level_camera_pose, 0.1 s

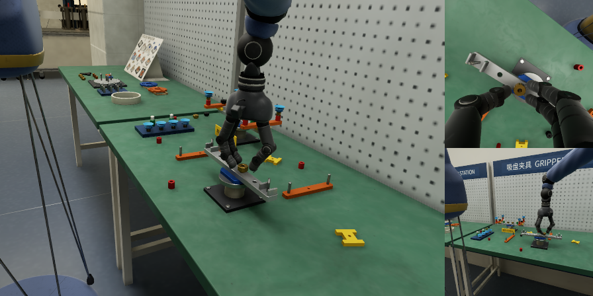R 75 330 732, 0 100 0, -87 0 50, 27, tips 0 -26 177, 15 24 178, -15 24 178. Base. Camera 446, 2 38 92, 100 -6 0
R519582433500600500413500550027t500500500i500500500m500500500 B500500500

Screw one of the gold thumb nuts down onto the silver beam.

R519582433500600500401500511027
